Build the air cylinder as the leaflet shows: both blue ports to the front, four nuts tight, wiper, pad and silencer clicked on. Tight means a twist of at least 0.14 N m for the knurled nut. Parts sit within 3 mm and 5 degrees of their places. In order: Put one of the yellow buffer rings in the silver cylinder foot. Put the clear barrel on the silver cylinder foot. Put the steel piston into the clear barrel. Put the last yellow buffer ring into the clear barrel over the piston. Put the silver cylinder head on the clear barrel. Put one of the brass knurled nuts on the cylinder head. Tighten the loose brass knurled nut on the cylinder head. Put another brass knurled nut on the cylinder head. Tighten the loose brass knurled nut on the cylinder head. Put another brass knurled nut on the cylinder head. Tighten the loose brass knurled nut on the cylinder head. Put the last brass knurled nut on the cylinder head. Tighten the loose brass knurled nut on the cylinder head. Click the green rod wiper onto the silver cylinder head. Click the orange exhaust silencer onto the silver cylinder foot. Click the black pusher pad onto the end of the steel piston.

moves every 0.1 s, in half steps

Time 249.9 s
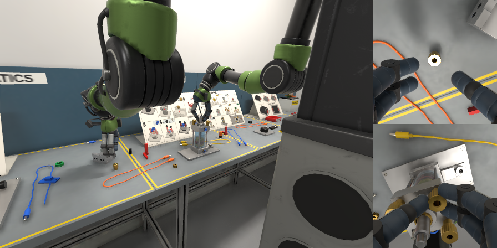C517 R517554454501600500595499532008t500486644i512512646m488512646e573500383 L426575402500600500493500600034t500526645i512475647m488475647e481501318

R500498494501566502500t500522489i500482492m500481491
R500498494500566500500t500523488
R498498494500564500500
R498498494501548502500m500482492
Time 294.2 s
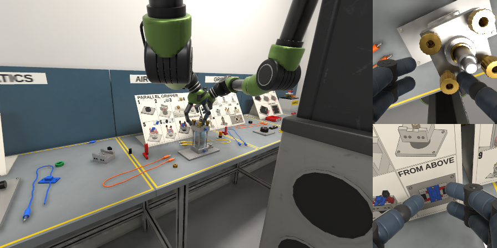C517 R521554504474575560592500540023t500480646i512519647m488520647e573499393 L511553439500600500600500510043t500532646i512472647m488472647e488493350

L488500466
L480500472t500494499
L471500479t500492499
L473500478t500491498
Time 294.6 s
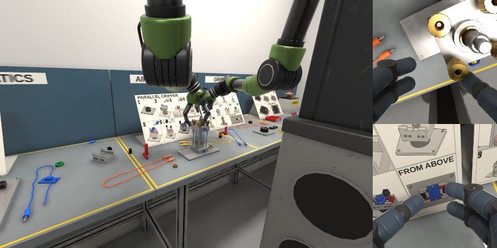C517 R522554503474575561592500540023t500480646i512519647m488520647e573499393 L509553434500600500600500510046t500535646i512472647m488472647e487495346

L482500478t500490498
L512498490t500489498
L539500508t500493499
L544498533t500500501
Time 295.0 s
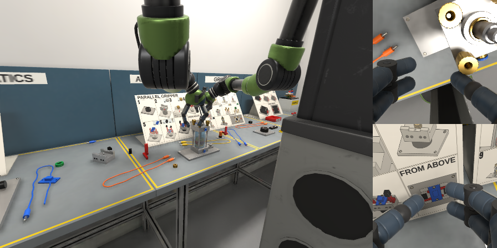C517 R521554503474575560592500540023t500480646i512519647m488520647e573499393 L509554433500600500600500510035t500524644i512472647m488472647e487495344

L526498551t500504501
L502496545t500506501
L486498523t500503500
L484500494
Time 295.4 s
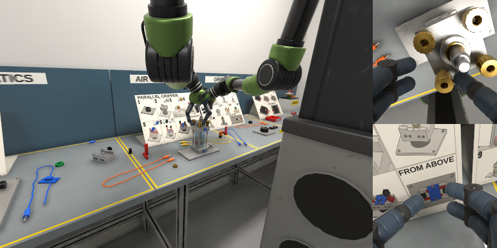C517 R522554503474575560592500540023t500480646i512519647m488520647e573499393 L512554439500600500600500510040t500529646i512472647m488472647e488492351

L489498476
L491498469t500499500
L488498466
L480498472t500495499
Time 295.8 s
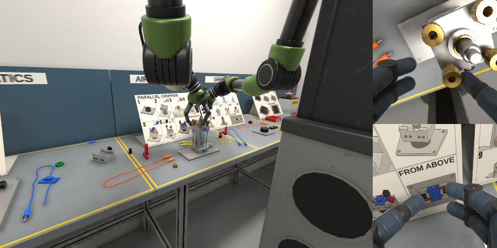C517 R521554503474575560592500540023t500480646i512519647m488520647e573499393 L510553436500600500600500510045t500534646i512472647m488472647e488494348

L471500479t500493499
L471500479t500492499
L482500478t500490499
L512498490t500489498
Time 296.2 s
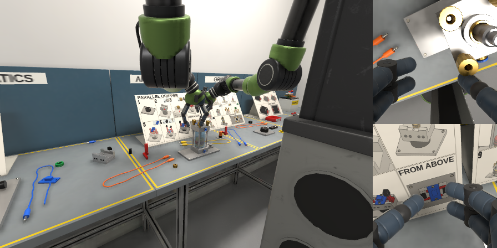C517 R521554503474575560592500540023t500480646i512519647m488520647e573499393 L507553433500600500600500509042t500531646i512472647m488472647e487495344

L540500503t500492498
L546498508t500499500
Lt500504501
L515498500t500505501
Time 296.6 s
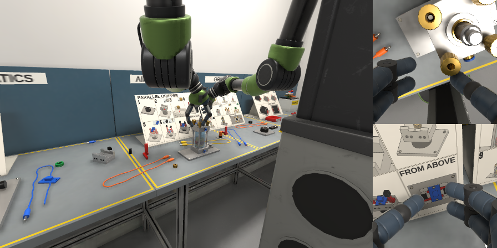C517 R521554503474575560592500540023t500480646i512519647m488520647e573499393 L512553434500600500600500510036t500526645i512472647m488472647e488495345

hold
hold
hold
hold
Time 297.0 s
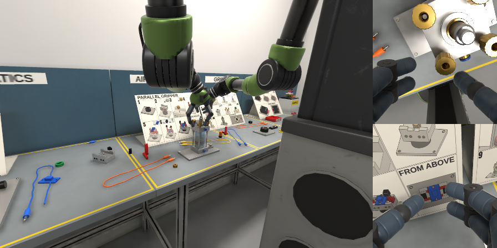C517 R521554503474575560592500540023t500480646i512519647m488520647e573499393 L513553434500600500600500510039t500529645i512472647m488472647e488495345

hold
L498498523
L495498543
L486498539
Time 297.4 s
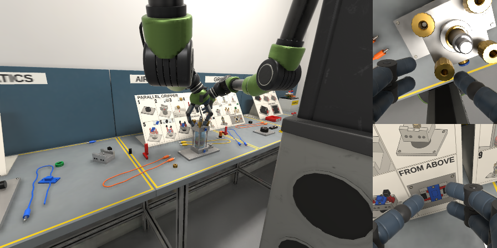C517 R521554503474575561592500540023t500480646i512519647m488520647e573499393 L513553437500600500600500510039t500529645i512472647m488472647e489494348

L480498516
L483498492
L490498478
L491500469
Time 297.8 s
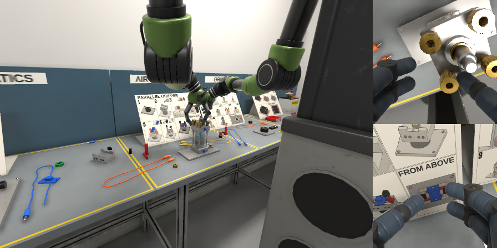C517 R521554503474575560592500540023t500480646i512519647m488520647e573499393 L511553439500600500600500510043t500532646i512472647m488472647e488493350

L487500466t500496500
L480500472t500494499
L471500479t500492499
L473500478t500491499
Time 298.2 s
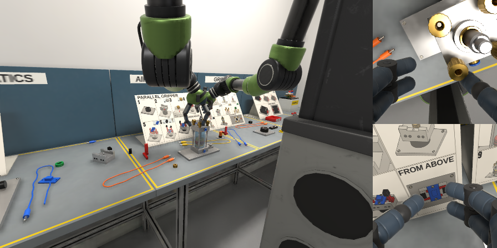C517 R522554503474575560592500540023t500480646i512519647m488520647e573499393 L509553434500600500600500509046t500535646i512472647m488472647e487495346

L482500478t500489498
L512498490t500488498
L541500507
L544498533t500501500
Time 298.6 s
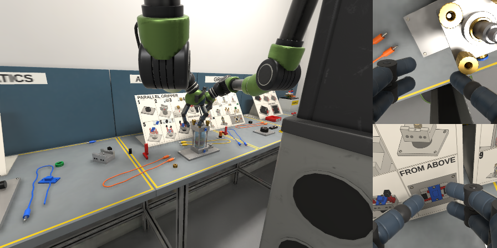C517 R521554503474575560592500540023t500480646i512519647m488520647e573499393 L509554433500600500600500510034t500524645i512472647m488472647e487495344

L526498551t500504501
L502496543t500506501
L485498521t500503501
L484500494t500502500
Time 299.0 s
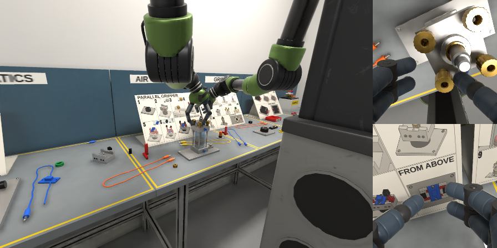C517 R522554503474575560592500540023t500480646i512519647m488520647e573499393 L512554439500600500600500510040t500529646i512472647m488472647e488492351

L490498478
L490498470t500499500
L488498466
L480498472t500494499
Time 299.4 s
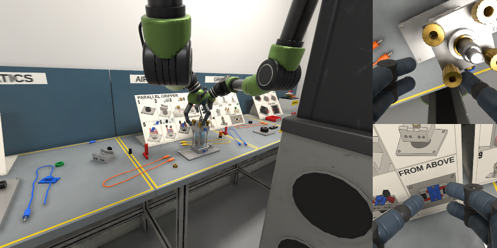C517 R521554503474575560592500540023t500480646i512519647m488520647e573499393 L510553436500600500600500510045t500535646i512472647m488472647e488494348

L473500478
L473500478t500491498
L482500480t500490498
L512500490t500489498
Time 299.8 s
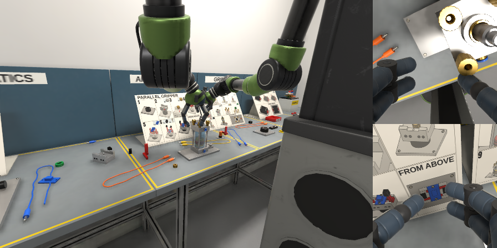C517 R521554503474575560592500540023t500480646i512519647m488520647e573499393 L507553433500600500600500510041t500530645i512472647m488472647e487495344

L541500505t500493499
L554500524t500500501
L549498536t500504501
L531498531t500505501
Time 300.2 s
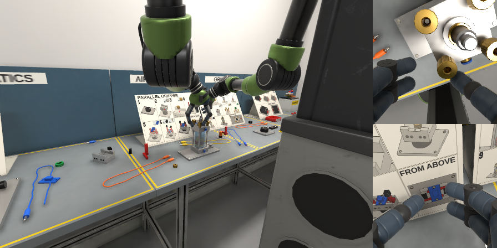C517 R521554503474575560592500540023t500480646i512519647m488520647e573499393 L513554435500600500600500510037t500526645i512472647m488472647e489494347

hold
L504498505
hold
hold
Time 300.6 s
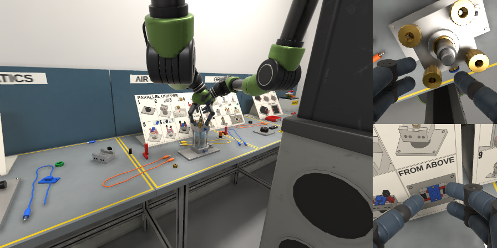C517 R521554503474575560592500540023t500480646i512519647m488520647e573499393 L515554438500600500600500510040t500529646i512472647m488472647e490493350

hold
Lt500496500i500504500m500505500
Lt500495500i500505500
Lt500495500i500505500m500505500
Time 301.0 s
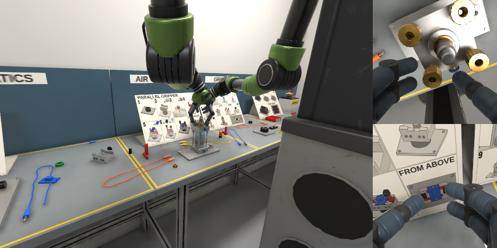C517 R521554503474575560592500540023t500480646i512519647m488520647e573499393 L515554438500600500600500510034t500526646i512475647m488475647e490493350

L499500498500496500500t500495500i500505500m500505500
L499500498500474500500t500498500i500501500m500502500
L499500498500446500500t500494498i500504499m500505499
L499498498500426500500t500498500i500501500m500502500
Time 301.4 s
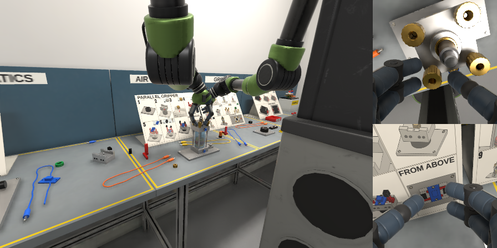C517 R521554503474575560592500540023t500480646i512519647m488520647e573499393 L515554438500600500598500521025t500522645i512479646m488479647e490494348

L499496498502420499500t500494499i500505499m500505499
L499498498502440499500t500500501i500501500m500501500
L499498498t500501500m500499500
Lt500503501
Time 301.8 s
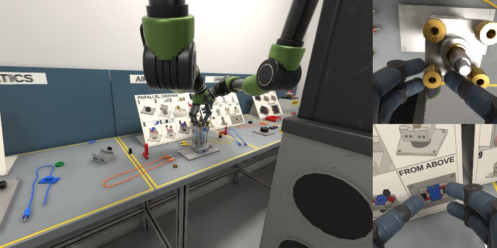C517 R521554503474575560592500540023t500480646i512519647m488520647e573499393 L515554438500600500584500554020t500519645i512481646m488482646e490496343

hold
hold
hold
hold
hold
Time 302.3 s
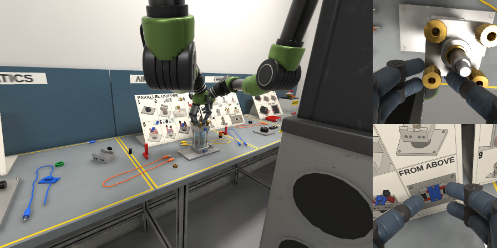C517 R521554503474575560592500540023t500480646i512519647m488520647e573499393 L515554438500600500583500555023t500521646i512481646m488480646e490496343

L499498496
L498498494
hold
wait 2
Lt500495500i500503501m500504501
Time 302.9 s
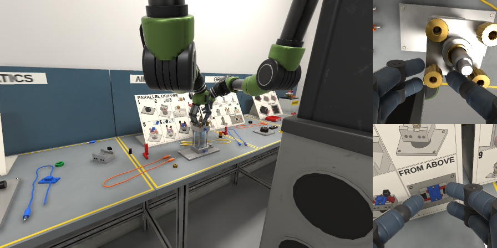C517 R521554503474575560592500540023t500480646i512519647m488520647e573499393 L515554438500600500583500555023t500521646i512481646m488480646e490496342

L499498498i500504501
L499496498t500494500i500504500m500505500
Lt500494500i500506500m500506500
Lt500499500i500506500m500506500
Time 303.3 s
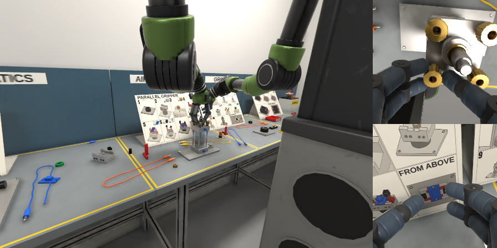C517 R521554503474575560592500540023t500480646i512519647m488520647e573499393 L515553438500600500584500555012t500515646i512486647m488486647e490496342

L499500498m500501500
Lt500489496i500507497m500508497
Lt500479490i500513493m500514493
L499500498t500473485i500518490m500520490
hold
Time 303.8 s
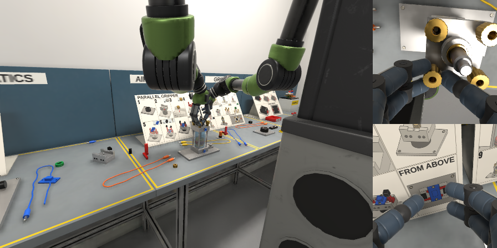C517 R521554503474575560592500540023t500480646i512519647m488520647e573499393 L515554438500600500584500555008t500513645i512487646m488488646e490496343

Lt500476487i500519492
hold
L497498497500504500500
L499498496500526500500
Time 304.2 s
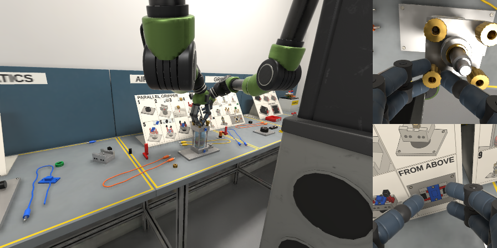C517 R521554503474575560592500540023t500480646i512519647m488520647e573499393 L515554438500600500584500554008t500513645i512487646m488488646e490496343

L499498496500550500500
L498498499500566500500
L497498503499572498500
L497498503501570498500
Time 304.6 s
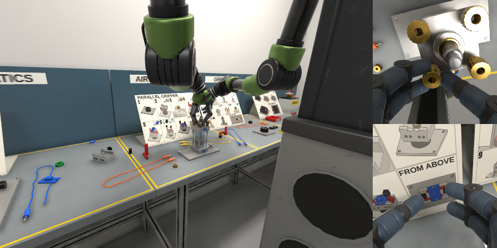C517 R521554503474575560592500540023t500480646i512519647m488520647e573499393 L516554438500600499597501523007t500513645i512487646m488488646e490494347

L499498502501566498500
L499496502502560499500
L499498502500552500500
L499498502500536500500
